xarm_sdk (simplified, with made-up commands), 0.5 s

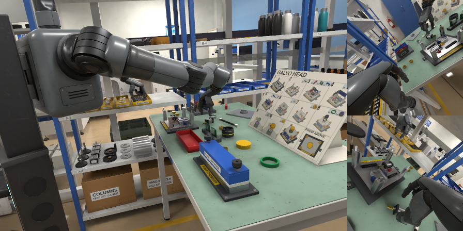R 682 -104 68, -1 0 -100, 22 97 0, 24, tips 17 19 124, 26 74 125, 6 44 75, -13 40 67. L 538 295 133, 0 -1 -100, -90 43 0, 23, tips 17 -19 124, 26 -73 125, 6 -43 75, -13 -40 67. Base. Camera -176 -795 377, 64 71 -28, 72 -69 -8
right.set_servo_cartesian([682.2, -103.6, 67.9, -179.9, -0.5, 167.0])
right.set_gripper_position(210)
right.move_thumb(16.6, 18.7, 123.9)
right.move_index(26.0, 74.1, 125.1)
right.move_middle(5.6, 43.7, 75.0)
right.move_ring(-13.1, 40.1, 66.8)
left.set_servo_cartesian([538.0, 294.6, 132.5, -179.7, -0.7, -115.6])
left.set_gripper_position(202)
left.move_thumb(16.7, -19.0, 123.8)
left.move_index(25.9, -73.1, 125.2)
left.move_middle(5.6, -43.4, 75.1)
left.move_ring(-13.1, -40.0, 66.7)
base.move(0.0, 0.0, 0.0)

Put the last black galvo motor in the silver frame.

right.set_servo_cartesian([685.6, -101.4, 62.3, -179.7, -0.2, 168.1])
right.set_gripper_position(213)
right.move_thumb(16.4, 18.6, 123.9)
right.move_index(25.9, 74.3, 125.2)
right.move_middle(5.6, 43.8, 74.7)
right.move_ring(-13.1, 39.8, 67.1)
left.set_servo_cartesian([537.4, 294.0, 132.4, -179.7, -0.7, -115.6])
left.set_gripper_position(200)
left.move_thumb(16.9, -18.9, 123.8)
left.move_index(26.4, -73.5, 125.4)
left.move_ring(-13.3, -40.0, 65.9)
